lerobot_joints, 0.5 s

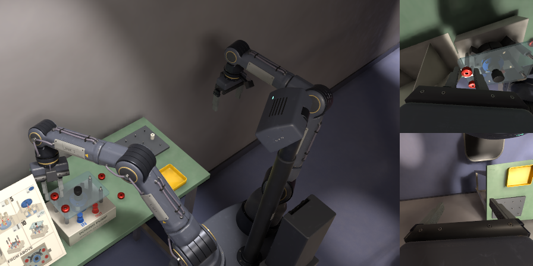R joints -27 6 -15 84 -18 95 11, 396 -243 256, 0 0 -100, 0 100 0, 110. L joints -2 35 -32 57 -13 96 135, 475 441 146, -29 11 -95, -35 -94 0, 34. Torso joints 433. Base. Camera -464 889 1479, 46 -54 -71, -67 -73 12
{"right_j1.pos": -26.9, "right_j2.pos": 5.6, "right_j3.pos": -15.0, "right_j4.pos": 84.0, "right_j5.pos": -18.3, "right_j6.pos": 94.7, "right_j7.pos": 11.2, "right_grip.pos": 100, "left_j1.pos": -1.9, "left_j2.pos": 35.4, "left_j3.pos": -32.4, "left_j4.pos": 57.2, "left_j5.pos": -12.8, "left_j6.pos": 96.4, "left_j7.pos": 135.2, "left_grip.pos": 31, "t1.pos": 432.8, "forward.pos": 0.0, "left.pos": 0.0, "turn_left.pos": 0.0}

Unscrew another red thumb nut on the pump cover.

{"right_j1.pos": -27.0, "right_j2.pos": 5.5, "right_j3.pos": -15.0, "right_j4.pos": 84.1, "right_j5.pos": -18.3, "right_j6.pos": 94.7, "right_j7.pos": 11.2, "right_grip.pos": 100, "left_j1.pos": -4.1, "left_j2.pos": 31.8, "left_j3.pos": -30.0, "left_j4.pos": 63.2, "left_j5.pos": -18.5, "left_j6.pos": 90.3, "left_j7.pos": 120.9, "left_grip.pos": 29, "t1.pos": 432.8, "forward.pos": -0.1, "left.pos": 0.0, "turn_left.pos": 0.0}
